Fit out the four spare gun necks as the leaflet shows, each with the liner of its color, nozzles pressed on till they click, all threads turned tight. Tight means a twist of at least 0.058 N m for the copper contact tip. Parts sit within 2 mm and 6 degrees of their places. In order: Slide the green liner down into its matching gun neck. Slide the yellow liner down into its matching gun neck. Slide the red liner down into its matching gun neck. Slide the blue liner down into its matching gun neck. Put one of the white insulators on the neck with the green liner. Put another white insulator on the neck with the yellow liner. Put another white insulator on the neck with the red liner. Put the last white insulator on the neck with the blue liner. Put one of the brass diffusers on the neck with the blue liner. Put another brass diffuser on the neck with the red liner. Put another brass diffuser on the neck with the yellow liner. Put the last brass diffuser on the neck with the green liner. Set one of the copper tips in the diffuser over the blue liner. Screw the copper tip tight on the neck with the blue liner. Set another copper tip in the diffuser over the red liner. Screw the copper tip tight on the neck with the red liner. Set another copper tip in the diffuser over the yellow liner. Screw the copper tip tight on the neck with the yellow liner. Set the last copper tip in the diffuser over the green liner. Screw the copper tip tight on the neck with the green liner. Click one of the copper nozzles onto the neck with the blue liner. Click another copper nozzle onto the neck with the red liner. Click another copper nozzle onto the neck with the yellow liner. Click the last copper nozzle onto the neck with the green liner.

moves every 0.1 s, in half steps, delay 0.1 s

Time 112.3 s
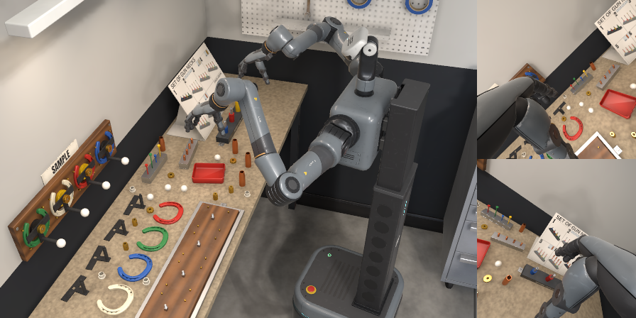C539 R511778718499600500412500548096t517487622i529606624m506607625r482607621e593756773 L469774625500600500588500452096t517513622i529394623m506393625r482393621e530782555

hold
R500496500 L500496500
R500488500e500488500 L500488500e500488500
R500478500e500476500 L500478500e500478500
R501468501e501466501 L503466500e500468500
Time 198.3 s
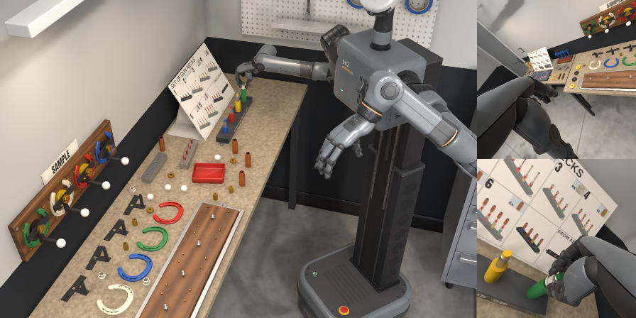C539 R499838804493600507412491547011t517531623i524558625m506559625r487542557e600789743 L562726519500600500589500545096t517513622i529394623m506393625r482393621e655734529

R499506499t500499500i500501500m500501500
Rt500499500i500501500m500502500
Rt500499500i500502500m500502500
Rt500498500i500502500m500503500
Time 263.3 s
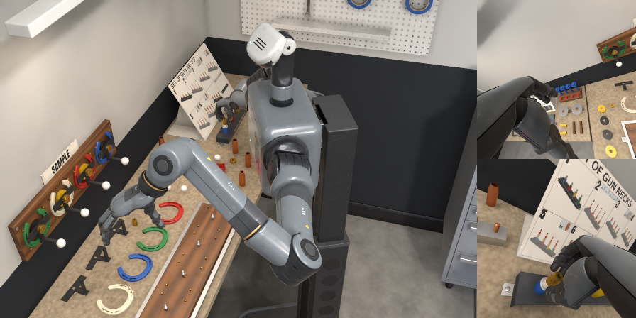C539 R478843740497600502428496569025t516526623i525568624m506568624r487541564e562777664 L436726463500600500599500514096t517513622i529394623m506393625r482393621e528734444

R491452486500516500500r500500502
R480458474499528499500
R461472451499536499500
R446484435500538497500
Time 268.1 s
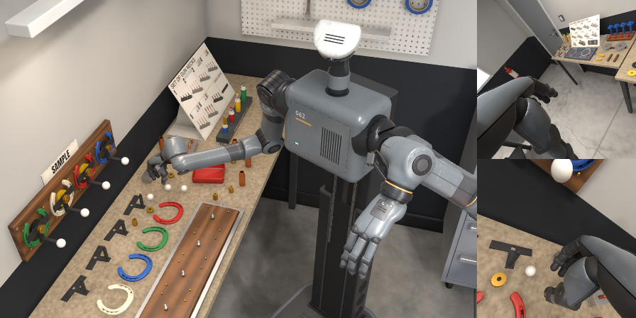C539 R416841637500600500427500569028t517524623i526569624m506569625r487540566e523801646 L564726442500600500569500572096t517513622i529394623m506393625r482393621e648734483

R455520413501524501500
R455516416501524501500
R452512419500522500500
R456504430499518501500
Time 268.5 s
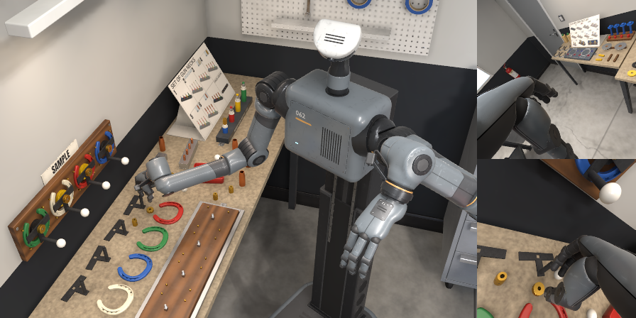C539 R405845618500600501441499581028t517524623i526569624m506569625r487540566e508803630 L564726442500600500569500572096t517513622i529394623m506393625r482393621e648734483

R461494445499512501500
R467492465500506500500
R474496481
R484510494
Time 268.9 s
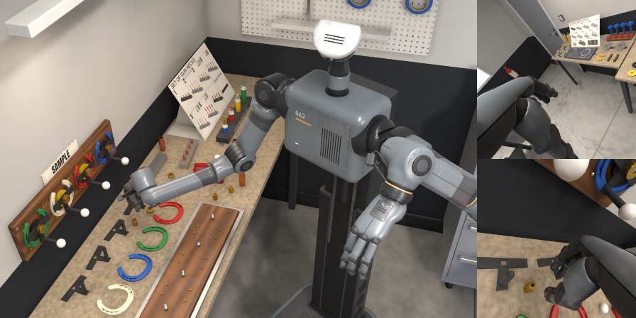C539 R398845608500600501448500585028t517524623i526569624m506569625r487540566e496800619 L564726442500600500569500572096t517513622i529394623m506393625r482393621e648734483

R494524497
R499520499
hold
hold
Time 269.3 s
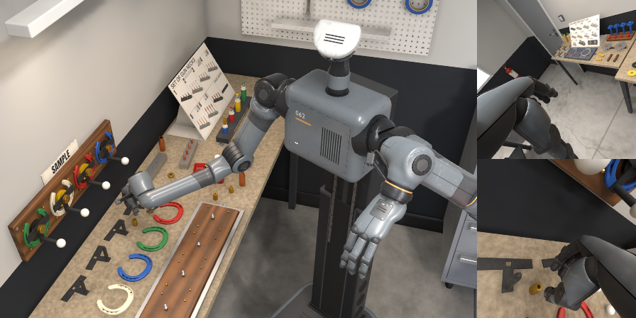C539 R395848607500600501448500585028t517524623i526569624m506569625r487540566e494799617 L564726442500600500569500572096t517513622i529394623m506393625r482393621e648734483

hold
R500516494
R497536489
R495548490
R497550497
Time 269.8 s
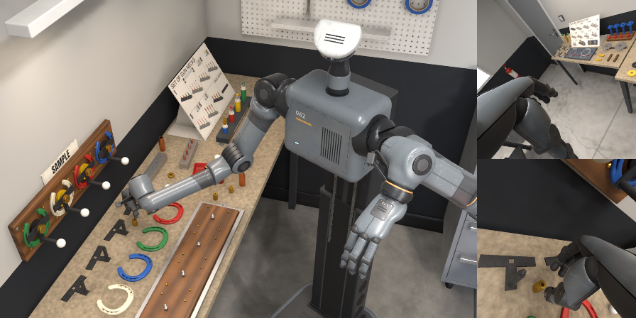C539 R395852606500600500448500585028t517524623i526569624m506569625r487540566e493798616 L564726442500600500569500572096t517513622i529394623m506393625r482393621e648734483

R500544500
R500534500t500502500i500499500m500497500
R500518500t500504500i500497500m500495500
R500506500i500497500m500495500
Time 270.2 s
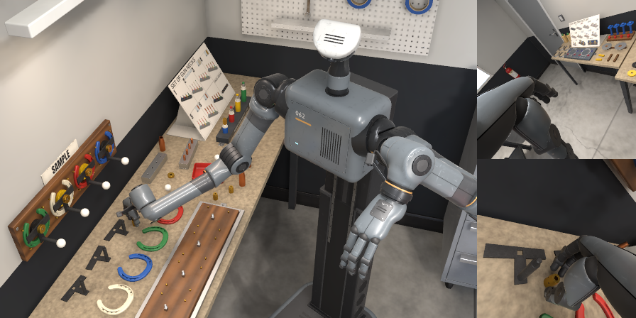C539 R395861605500600501448500585027t517525623i526569624m506568625r487540566e492798615 L564726442500600500569500572096t517513622i529394623m506393625r482393621e648734483

R500502500t500503500i500496500m500495500
Rt500503500i500496500m500495500
Rm500495500
Rt500503500i500496500m500495500
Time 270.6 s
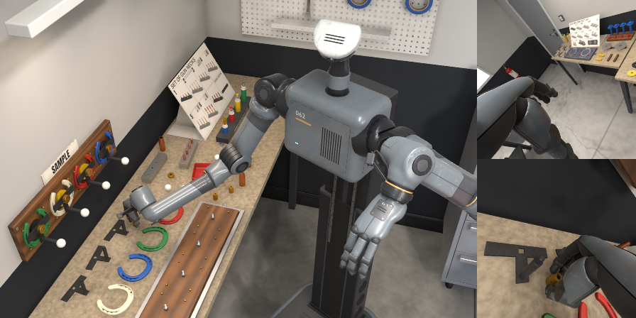C539 R395862605500600500448500585017t517529623i525564624m506562625r487540566e492798614 L564726442500600500569500572096t517513622i529394623m506393625r482393621e648734483

Rm500495500
Rt500498500i500496500m500500499
Rt500503500i500499500m500498499
Rt500510498i500498499m500496498r500500498
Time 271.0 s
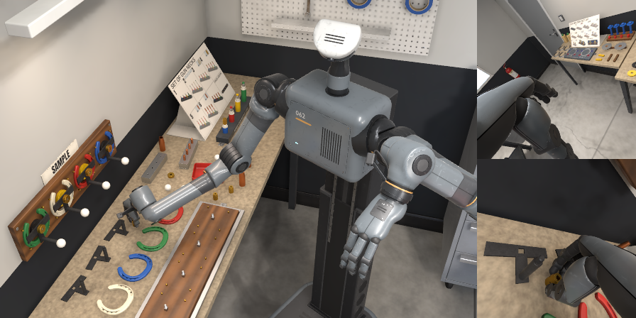C539 R395862605500600500448500585014t517529624i525561625m506558625r487540566e492798615 L564726442500600500569500572096t517513622i529394623m506393625r482393621e648734483

Rt501515496i500496498m500493497r500500497
Rt501511497i500496499m500495498r500500497
R500496500500498500500t501510497i500494499m500494498r500500497
R501478501500494500500r500500497
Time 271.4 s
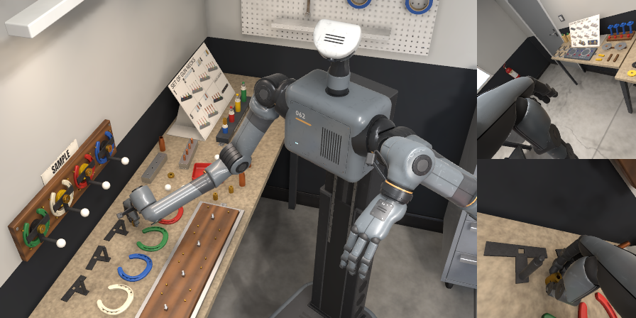C539 R395862605500600500448500585011t517532623i525561624m506557624r487540564e492798615 L564726442500600500569500572096t517513622i529394623m506393625r482393621e648734483

R506458503500486500500i499493498m500493497r500500497
R516442509500480500500t500511497r500500497e530514541
R529432516500478500500
R548436525499476499500t501512496r500501498
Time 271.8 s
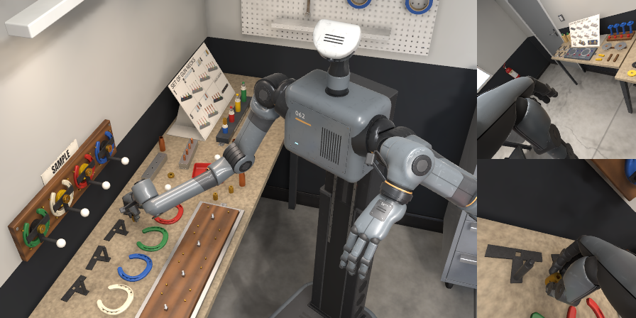C539 R396854606500600501440499580011t517532623i525561625m506557625r487540560e496800620 L564726442500600501569500572096t517513622i529394623m506393625r482393621e648734483

R562446532499474499500t501514496i499493497m500493497r500501498
R577458540500474500500t501515495
R589466545500476500500r500501499
R592472551501476499500e592492583
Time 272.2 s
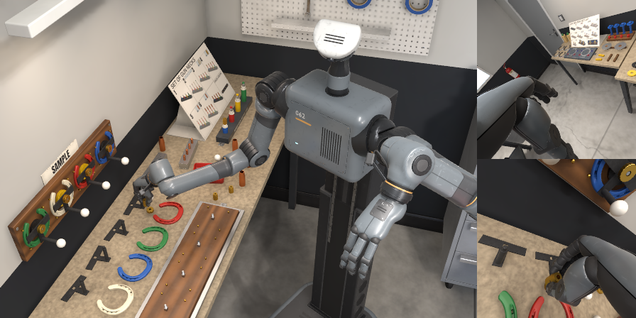C539 R409842612499600500425499567010t517532623i525561624m506557625r487541557e512803632 L564726442500600501569500572096t517513622i529394623m506393625r482393621e648734483

R589476557501476499500e591478590
R575476566499474499500e586468581
R559474569499474499500e580462570
R536474573500476497500e558460564
